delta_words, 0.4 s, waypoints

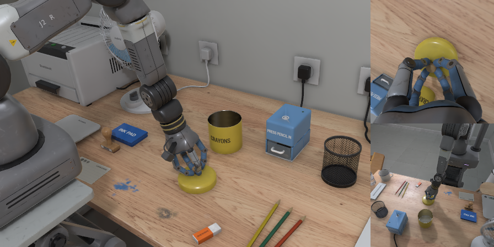R -37 588 752, 28 96 -8, -46 20 87, 15, tips 0 -15 123, 12 0 122, 0 13 122, -16 0 122. Camera 628, -5 51 86, 99 11 0

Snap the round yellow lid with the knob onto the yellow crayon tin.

R up 6 away 1 tipaway 0 close 15t500512494i487499493m500487493r516499492
